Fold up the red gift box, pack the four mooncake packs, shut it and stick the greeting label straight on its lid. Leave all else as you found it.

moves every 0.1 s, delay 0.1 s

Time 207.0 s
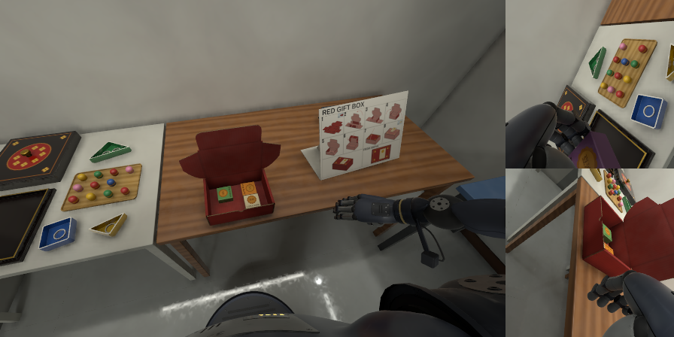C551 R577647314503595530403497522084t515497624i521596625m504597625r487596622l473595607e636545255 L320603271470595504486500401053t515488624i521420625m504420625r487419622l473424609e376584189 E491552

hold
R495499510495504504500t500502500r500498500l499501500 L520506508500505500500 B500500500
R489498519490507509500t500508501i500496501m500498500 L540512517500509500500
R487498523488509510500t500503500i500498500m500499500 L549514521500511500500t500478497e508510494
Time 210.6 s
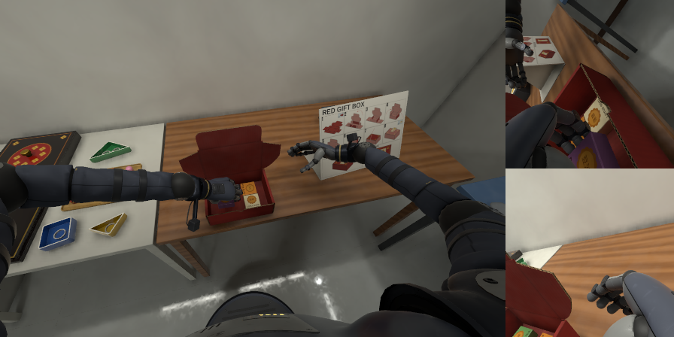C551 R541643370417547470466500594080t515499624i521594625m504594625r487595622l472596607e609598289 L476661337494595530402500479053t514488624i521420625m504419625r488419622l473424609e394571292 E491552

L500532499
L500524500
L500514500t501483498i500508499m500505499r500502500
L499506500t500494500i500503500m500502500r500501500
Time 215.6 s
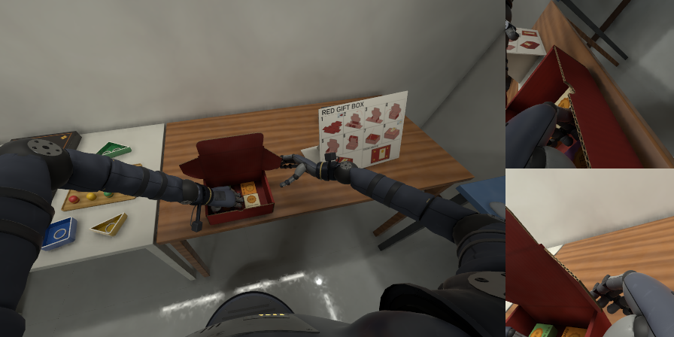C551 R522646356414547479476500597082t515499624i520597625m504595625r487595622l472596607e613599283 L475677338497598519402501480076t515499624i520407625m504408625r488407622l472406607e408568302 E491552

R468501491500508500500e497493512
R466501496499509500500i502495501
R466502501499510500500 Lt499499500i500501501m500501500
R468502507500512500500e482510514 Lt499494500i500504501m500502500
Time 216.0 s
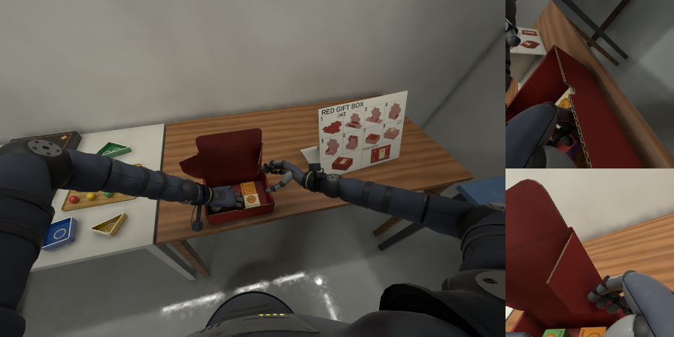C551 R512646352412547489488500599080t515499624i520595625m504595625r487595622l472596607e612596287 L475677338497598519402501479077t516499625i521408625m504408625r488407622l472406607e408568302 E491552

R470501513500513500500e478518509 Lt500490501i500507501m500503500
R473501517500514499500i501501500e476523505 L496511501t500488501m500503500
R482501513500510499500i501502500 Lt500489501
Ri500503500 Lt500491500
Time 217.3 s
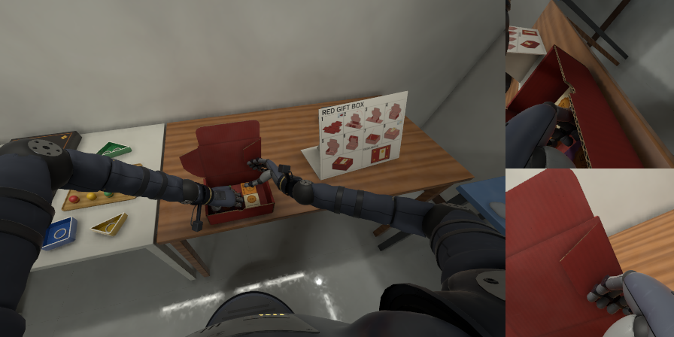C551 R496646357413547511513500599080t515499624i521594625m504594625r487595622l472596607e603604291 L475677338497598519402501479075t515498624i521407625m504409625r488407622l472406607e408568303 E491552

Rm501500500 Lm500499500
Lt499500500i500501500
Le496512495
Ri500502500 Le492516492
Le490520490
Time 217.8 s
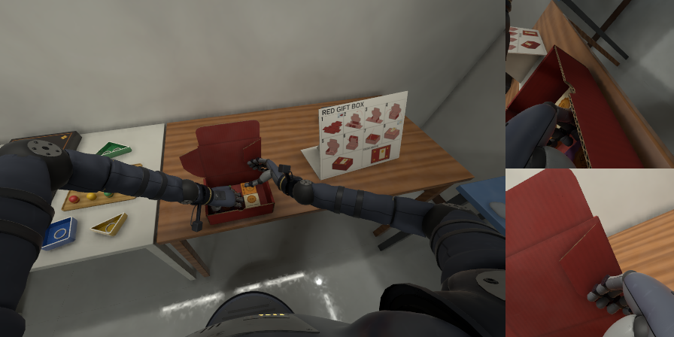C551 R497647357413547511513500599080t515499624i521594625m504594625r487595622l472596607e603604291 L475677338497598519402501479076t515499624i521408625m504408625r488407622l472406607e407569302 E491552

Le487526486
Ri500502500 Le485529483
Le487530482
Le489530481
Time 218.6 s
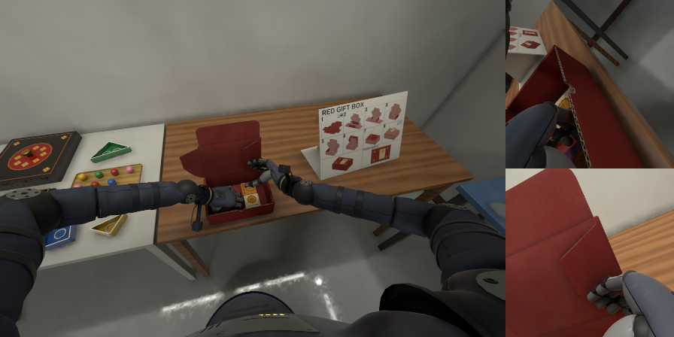C551 R497647357413547511513500599080t515499624i521595625m504594625r487595622l472596607e603604291 L475677338497598519402501479076t515499624i521407625m504408625r488407622l472406607e397588289 E491552

Le501530479
Le503530479
Ri500501500 Le505529479
Le507529478
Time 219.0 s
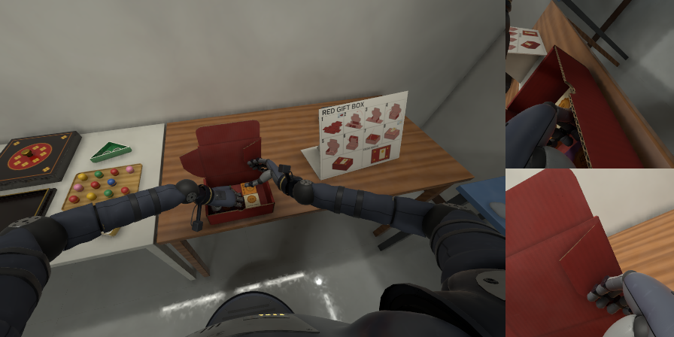C551 R497647357413547511513500599080t515499624i521595625m504594625r487595622l472596607e603604291 L475677338497598518402501479076t515499624i521408625m504408625r488407622l472406607e396600280 E491552

Le510528478
Ri501501500 Le512527479
Le514527479
R502501501499498500500t500502500i500501500r500498500l500498501 L496505500t500499500e513523481
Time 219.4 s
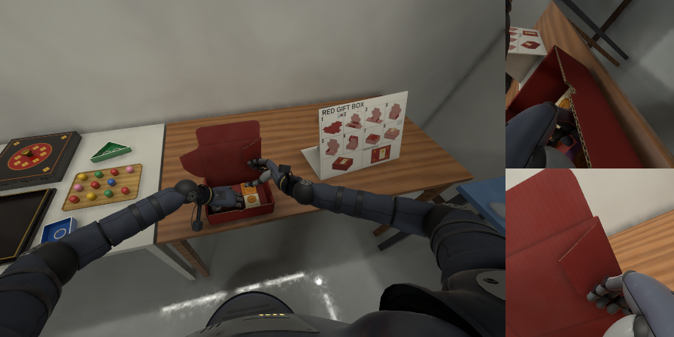C551 R497647357413547511513500599080t515499624i521595626m504594625r487595622l472596607e603604291 L475677338497598519402501479076t515499624i521408625m504408625r488407622l472406607e400611272 E491552

R512501497499491500500t500506501i500498500m500499500 L496486501t499500500m500499500l500499500e503509490
R523501492500485500500t500511501i499496500m500497500 L497464501t500502500i501499500m500498500r500498500
R531500485500482499500t500514501i500494501m500496500 L499450501501500501500l500498499
R532499477501482498500t500497500i500501500m500499500 L498452499500499500500t500502500i500498500l500498499
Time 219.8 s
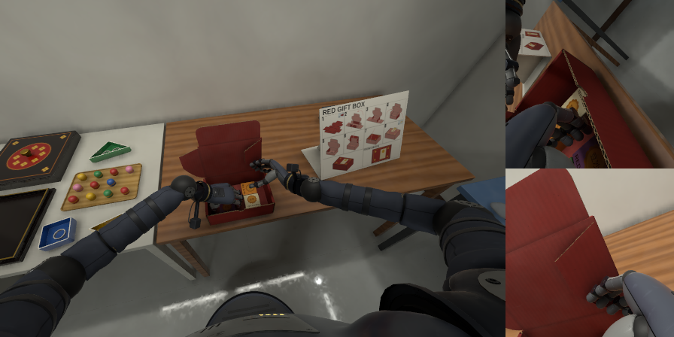C552 R502647354412547501501500600073t515505625i521592626m504593625r487593622l472594607e608599289 L475669337497598518402500479076t515499624i521408625m504407625r488407622l472406608e401614267 E491552

R524499466501483495500t500492499 L489464497496494498500m500499500
R514501459501483492500i500503499 L480477495492490497500
R505500467503484491500 L474486493489487496500
R501500479505485490500 L472489493489486496500
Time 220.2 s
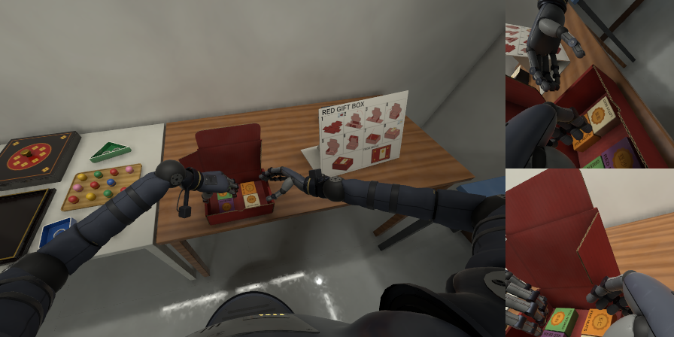C551 R511647343417552482478500598073t515504625i521592626m504592625r487593622l472594607e616588287 L471654337497599515404501474080t515501624i521406625m504406625r488405622l473407608e394610267 E491552

R498500488506485490500 L472490492489486496500
R497500494506486489500 L473491493489486495500
R496500496506486489500 L475493495490486494500
R496500497507486489500 L477494497490487493500
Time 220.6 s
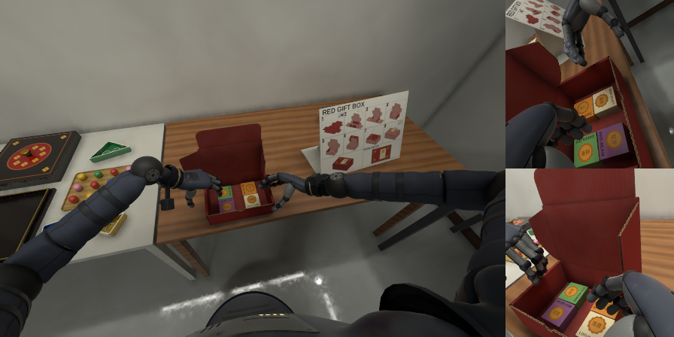C551 R512647334431565469457497590076t515501624i521593625m504592625r487593622l472594607e616576295 L460649333502600499411501454080t515501624i521406625m504406625r488405622l473407608e388606262 E491552

R496500496507486489500 L478496499491487492500
R495500495507486489500 L480497500491487490500
R495500495507487489500 L481498500491488490500
R495500496507487490500 L481498500491488490500
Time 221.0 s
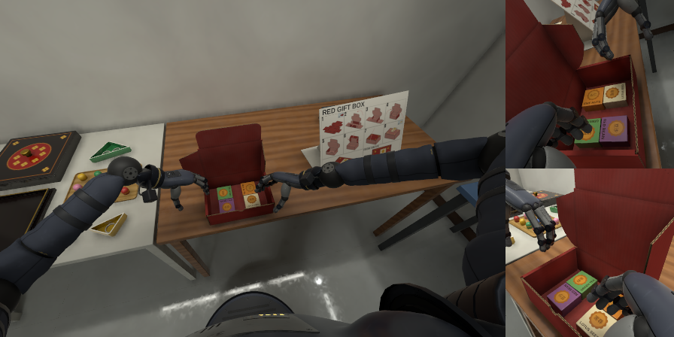C551 R511648332449578464439497579076t515501624i521593625m504592625r487593622l472594607e609563306 L451647331515598486422503437080t515501624i521406625m504406625r488405622l473407608e383605256 E491552

R495501499508486491500 L481498500492488490500
R494501500509486492500 L481498500492487490500
R492501502510486493500 L481498499491487490500
R491501503510486494500 L481498499491488490500
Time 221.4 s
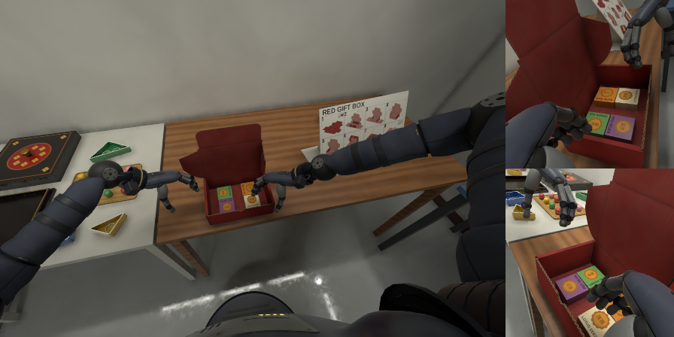C551 R510648330470589466423498563076t515501624i521593625m504592625r487593622l472594607e599553314 L442645331536591478438505422080t515501624i521406625m504406625r488405622l473407608e380604250 E491552

R492501503510486494500 L481498499491488490500
R492501503510486494500 L482499500492487490500
R492502503511486494500 L483499502493487490500
R491502503511485494500 L485499506494487490500
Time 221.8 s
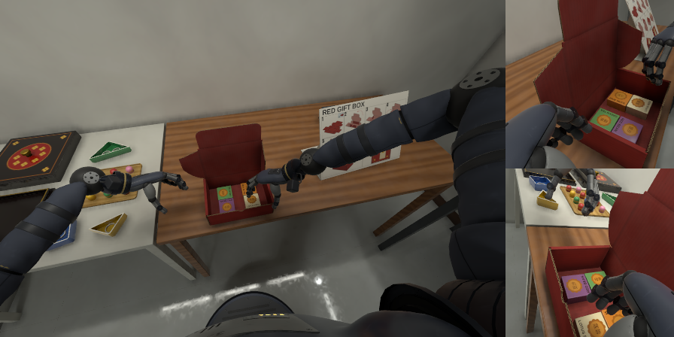C551 R507649332485596476411498545076t515501624i521593625m504592625r487593622l472594607e589548319 L435644331553581475454502411080t515501624i521406625m504406625r488405622l473407608e378603245 E491552

R492502504510485495500 L488500511496487489500
R492502505510486496500 L491501514497486488500
R494503506510486498500e493504503 L493501515498486489500
R495504508511485499500e498510502 L493500516498486489500
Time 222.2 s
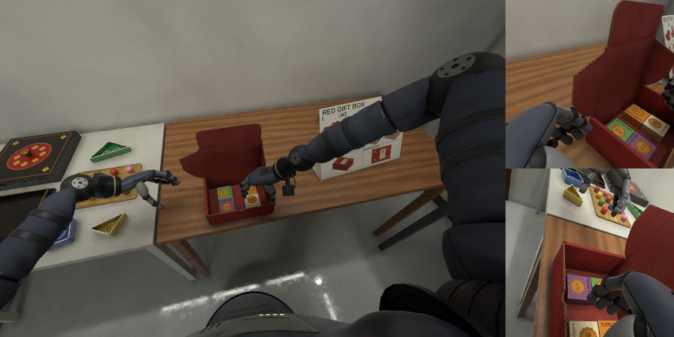C551 R504650334497599489403499524076t515501624i521593625m504592625r487593622l472594607e580544322 L430643335570569482474502404080t515501624i521406625m504406625r488405622l473407608e379605242 E491552

R496505508510485499500e501510501 L493500516498486489500
R495505508510485499500e500511501 L492501516498486489500
R494506508510485499500 L492501515498486488500
R494510509510485500500 L495501515499487489500
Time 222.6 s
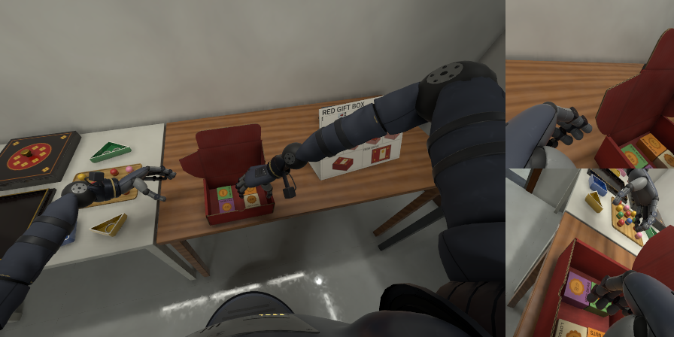C551 R501652339499600504400499502076t515501624i521593625m504592625r487593622l472594607e579548323 L427643343583556496495501400080t515501624i521406625m504406625r488405622l473407608e382609242 E491552

R495521509509486501500 L504504517499492494500
R498534509508489501500 L514507519
R500545506505494501500 L519509520
R500547502 L520508517
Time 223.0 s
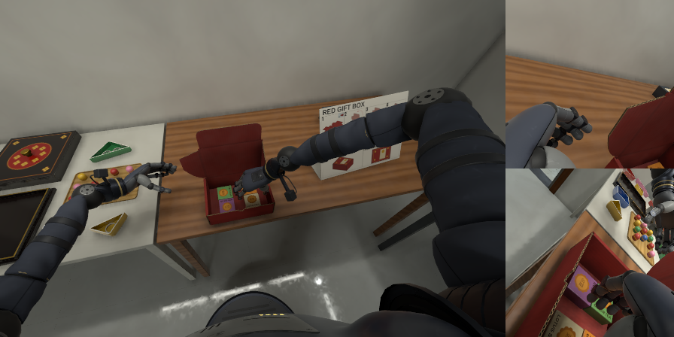C551 R499661343497598517402500481076t515501624i521593625m504592625r487593622l472594607e580561323 L429644351588547506507500400080t515501624i521406625m504406625r488405622l473407608e387613245 E491552

R500535499 L522504508e507502509
R499520499500500500500 L524500498e502500500
R500513499 L519499485501499500500e496500486
R501512499 L513500475500497500500
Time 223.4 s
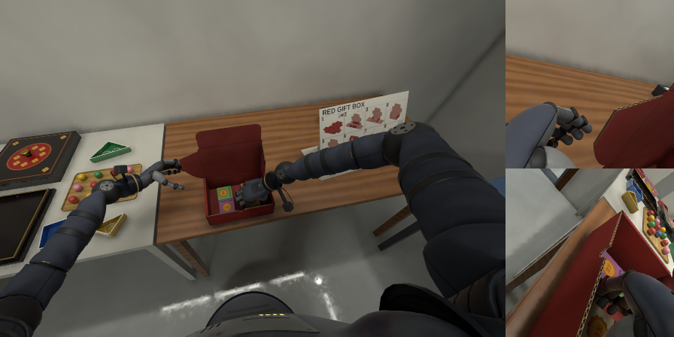C551 R499677343496598518402500480076t515501624i521592625m504592625r487593622l472594607e578576320 L438647354588547506507500400080t515501624i521406625m504406625r488405622l473407608e390615248 E491552

R502513499 L512500474500496500500
L517501477500495500500
L523502483499494500500
L527502487499494500500i501502500
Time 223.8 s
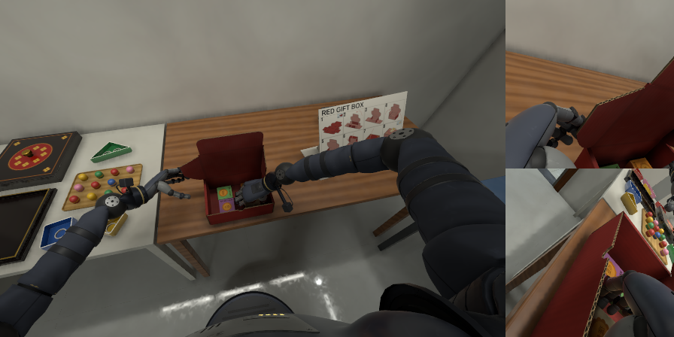C551 R499677345494598519402498480076t514500624i520591625m504592625r487593622l472594607e579578321 L443646346588547510512501401081t515501624i521404625m504405625r488405622l473407608e386614239 E491552

Rt501502501i502503501 L531502492500494499500i501504501m500502500
L534501498500494499500i501505501e517518495
Rt502502501 L534500506500493500500
Rt501503501i502504500 L533500512500491500500i502506501
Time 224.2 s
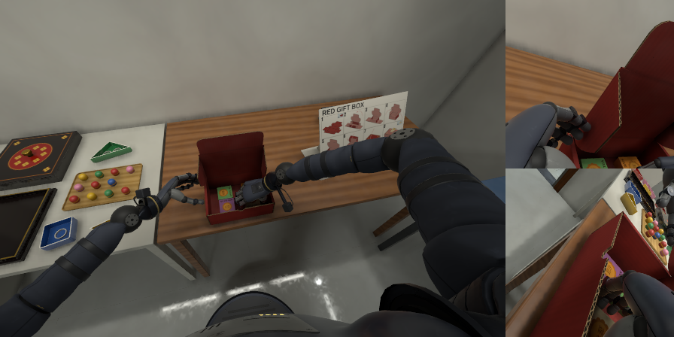C551 R499677345494598519402498480076t515500624i520590626m504592625r487593622l472594607e580578321 L456646341586547521523501403082t515501624i520402625m504406625r488405622l473407608e387616235 E491552

R502513500 L529501517499488500500i502505501
R502513500t501502500i501504499 L525501522499486500500
Rt501506500i501500500m500498500 L520502526499485500500i501500500e566526503
Rt501511500i500497500m500497500 L515502526499486500500i501498500e554516507
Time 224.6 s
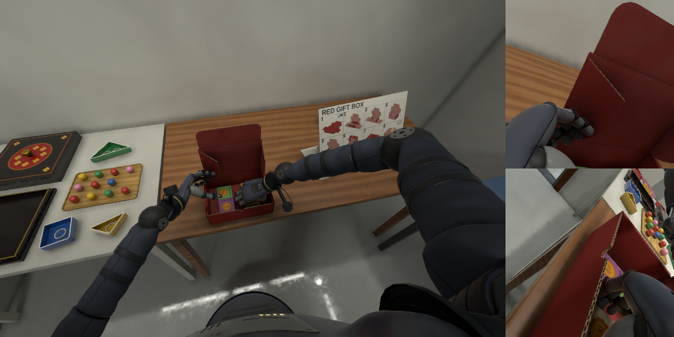C551 R498677345494598519402498480076t515501625i521591626m504592625r487593622l472594607e579578321 L466646345582547533537500407078t515501624i521409626m504406625r488405622l473407608e412632232 E491552

Rt501513501i500495501 L508502517499491500500i500497500m500499500e531508505
Rt501510501i500496501m500499500 Li499497500
Rt501507501i501497501m500501500
Rt501505500i501498500 Li499498499
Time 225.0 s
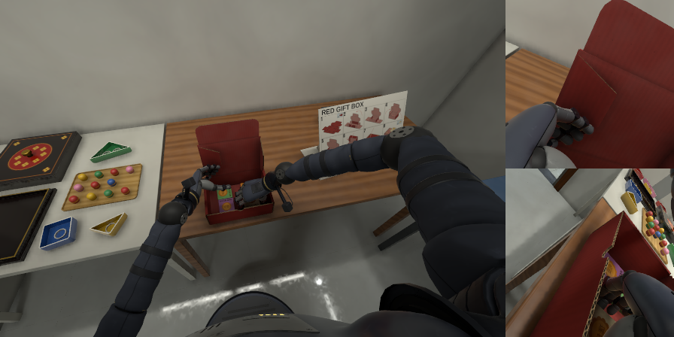C551 R498677345495598519402499480074t514502625i520592625m504590625r487593622l472594607e578577321 L471646353576547545551500414078t515501624i522408626m504407625r488405622l473406608e426636234 E491552

Rt501503500 Lm500498500
Rt501503500i501499500m500501500 Li500498499
Rt501503500i501500500 L499502503500500500500i500498500m500497500
Rt501502500 Li500498500
Rm500501500 Li500498500
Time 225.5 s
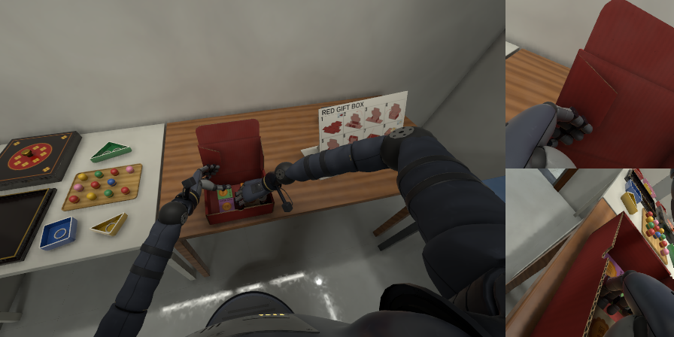C551 R498677345495598519402499480075t514501624i520591625m504591625r487593622l472594607e579577321 L471646353576547545551500414079t515501624i521406625m504407625r488405622l473406607e426636234 E491552

hold
Rt501502501 L497502501500502500500t500494500i500504500m500504500r500504499l500505502
L490502491500509500500t500487500i500512500m500511500r500511500l500512502
L482501480499515500500t500487500i500512500m500512500r500511500l500512501
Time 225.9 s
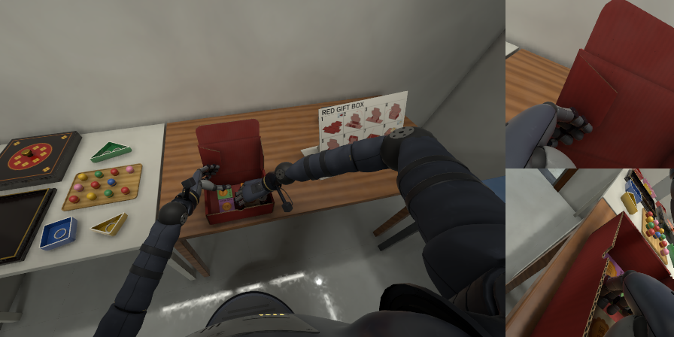C551 R498677344495598519402498480076t514501624i520591625m504592625r487593622l472594607e578577321 L471646353576547545550501414078t515500624i521406625m504407626r488406622l473407608e425636234 E491552

Rt501501500 L478500472499517501500t500488500i500511500m500512500r500512500l500511500
Ri501501501 L480499467499517502500t500489500i500512500m500512500r500512500l499509500
L490495460498514503500t500490500i500510500m500507500r500511500l499505500
L500488459498510504500t500496500i500503500m500501500r500506500l500503500
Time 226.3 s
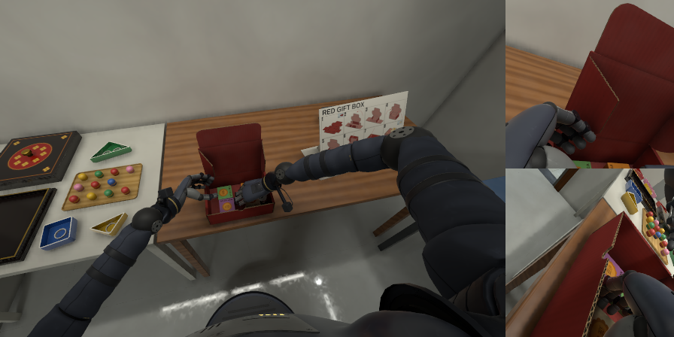C551 R499677344495598519402499480076t514500624i520590625m504592625r487593622l472594607e579578321 L465646342583548529533501405051t515486624i521420625m504420626r488419622l473421609e396623232 E491552

L503476472497507505500t501489498i500505499m500504499r500503500l500501500
L500463489497505505500t500501500i500501500m500501500l500501500
L497453503497503504500t500494499i500506499m500504499
L497449509497503504500t500503501i500499500m499500500
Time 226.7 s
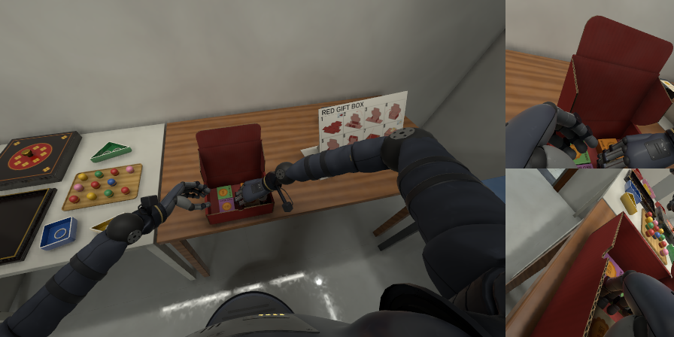C551 R498677345494598519402498480076t514501624i520591625m504592625r487593622l472594607e579578321 L463635327582555516519500402032t515475623i521429625m504427625r488428622l472425609e386616228 E491552

L496447511497503504500t500495500i500502500m500502500
L496449513498503504500t500503501i500498501e488481534
L497456522500501505500e495486539
L499465533502499506500
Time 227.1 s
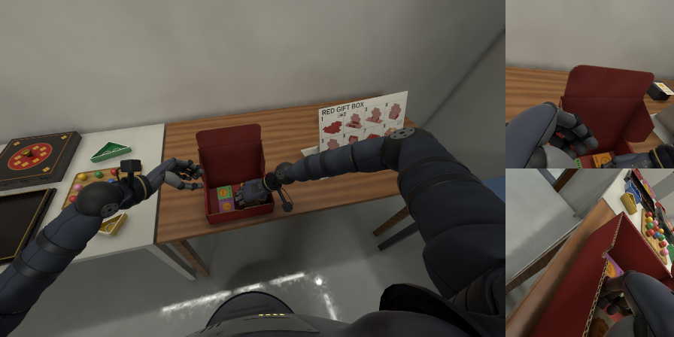C551 R498677344494598519402498480076t514501624i520591625m504592625r487593622l472594607e579578321 L462616330579560511516497401030t515475624i521430625m504428625r488428622l472426609e381609240 E491552

L500471543503498506500
L501475548504498506500
L501479550505497507500
L502487550505497507500
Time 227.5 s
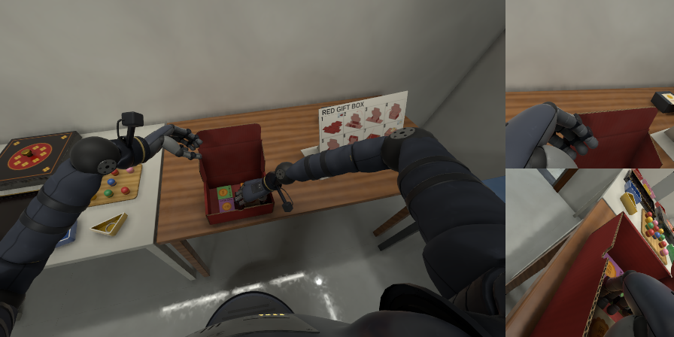C551 R498677344494598519402498480076t514501624i520591625m504592625r487593622l472594607e579578321 L461599346573567515518503402034t515478625i521429626m504429625r488428622l472426609e385606260 E491552

L504502549
L506516545t500495500i500504500m500505500r500505500l500505500
L510524529t500495499i500503499m500501500
L513526513501499500500t501489497i500507498m500502499
